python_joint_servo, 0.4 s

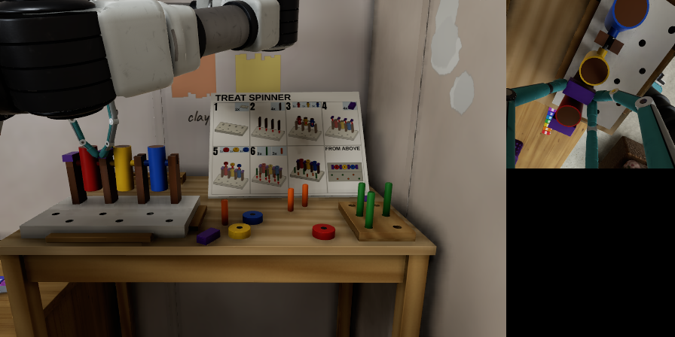R joints 111 37 -89 116 -73 91 77, 393 -41 148, -1 6 -100, -100 -5 1, 28, tips 0 -44 200, 6 6 200, -6 6 201. Torso joints 281. Camera -298 -440 287, 97 9 -24, 9 -100 -1
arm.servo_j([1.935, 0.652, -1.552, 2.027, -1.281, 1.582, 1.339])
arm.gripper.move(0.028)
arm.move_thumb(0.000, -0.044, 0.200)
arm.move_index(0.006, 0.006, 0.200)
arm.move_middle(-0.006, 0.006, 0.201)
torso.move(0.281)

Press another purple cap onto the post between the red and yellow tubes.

arm.servo_j([1.947, 0.626, -1.566, 2.021, -1.282, 1.610, 1.356])
arm.gripper.move(0.013)
arm.move_thumb(0.000, -0.019, 0.196)
arm.move_index(0.000, -0.013, 0.195)
arm.move_middle(0.000, -0.013, 0.195)
